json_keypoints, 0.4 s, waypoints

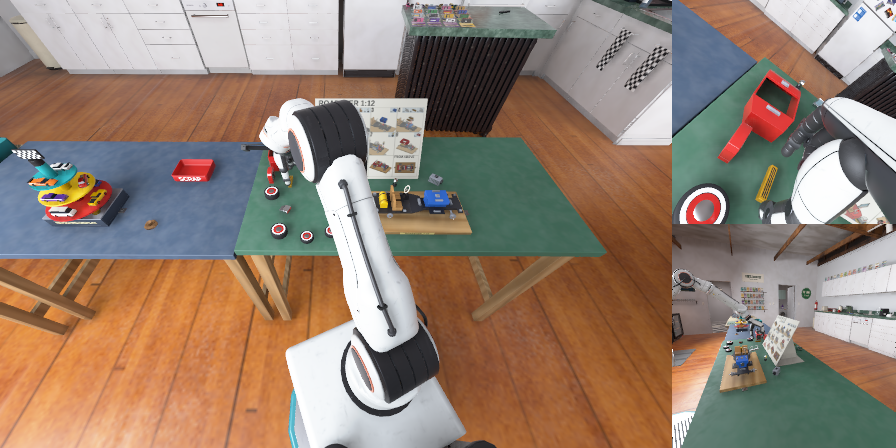R 807 -11 53, 0 0 -100, 92 -39 0, 45, tips 21 21 177, 22 112 178, 9 62 105, -14 57 94, -31 55 84. Base. Camera 12 127 733, 56 -24 -79, -39 -92 0
{"arm": {"points": [806.9, -11.0, 172.7, 776.8, 1.5, 52.7, 836.7, -24.1, 52.7], "thumb": [21.3, 20.7, 176.8], "index": [21.7, 112.1, 178.2], "middle": [8.8, 62.0, 105.0], "ring": [-13.8, 56.9, 93.9], "little": [-30.6, 55.5, 84.3]}, "base": [0.0, 0.0, 0.000]}

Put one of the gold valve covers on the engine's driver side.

{"arm": {"points": [806.2, -12.5, 139.3, 776.0, 0.1, 19.4, 836.0, -25.6, 19.3], "thumb": [21.4, 20.0, 176.7], "index": [21.9, 112.3, 178.1], "middle": [8.8, 62.0, 105.1], "ring": [-13.8, 57.0, 93.9], "little": [-30.4, 55.5, 84.4]}}
